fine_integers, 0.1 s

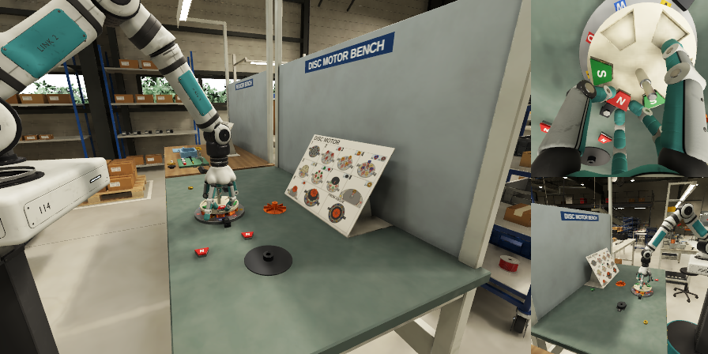R 468 301 53, 0 0 -100, 98 -20 0, 29, tips 0 -22 146, 91 -29 144, 14 18 146, -13 18 146, -96 -31 143. Base. Camera 478 -500 389, 17 94 -28, 98 -19 -1
46785,30084,5286,-24340,-19812,-4,2904,0,-2218,14591,9068,-2937,14441,1402,1810,14621,-1301,1834,14603,-9598,-3091,14262,0,0,0

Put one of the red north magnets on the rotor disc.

46767,30132,6063,-24343,-19812,2,4567,0,-3218,14591,10468,-3437,13541,1902,2710,14621,-1801,2434,14603,-10498,-3391,13562,18,9,0
